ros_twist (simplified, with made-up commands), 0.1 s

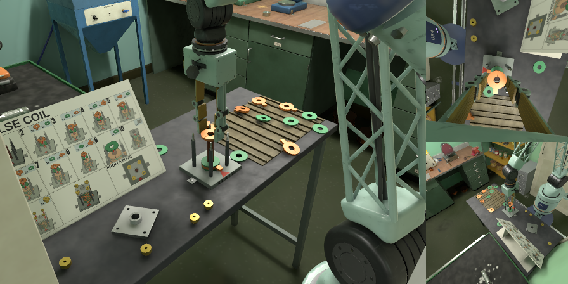R 534 -244 145, 0 -1 -100, 98 -20 0, 56. Base. Camera 57 509 693, 44 -71 -55, -85 -53 0

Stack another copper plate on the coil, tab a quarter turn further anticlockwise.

twist: {linear: {x: 0.009, y: 0.005, z: -0.020}, angular: {x: 0.00, y: 0.00, z: 0.00}}
gripper: {position: 0.046}
cmd_vel: {linear: {x: 0.000, y: 0.000}, angular: {z: 0.00}}
